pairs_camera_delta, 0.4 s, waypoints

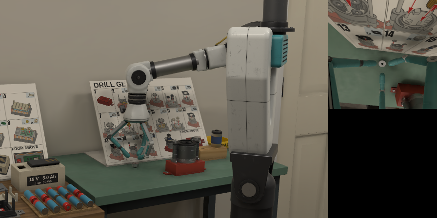R -95 180 1742, -4 98 18, 99 1 15, 36, tips 0 -24 168, 21 12 167, -21 12 168. Base. Camera 500, 4 -98 -18

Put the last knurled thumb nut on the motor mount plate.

position x=-2 y=+27 z=+4 rotation rx=+0.4 ry=+0.0 rz=+0.0 thumb thumb_x=+0 thumb_y=+0 thumb_z=+0 index index_x=+0 index_y=+0 index_z=+0 middle middle_x=+1 middle_y=+1 middle_z=+0 | base forward=+0 left=+0 turn_left=+0.0
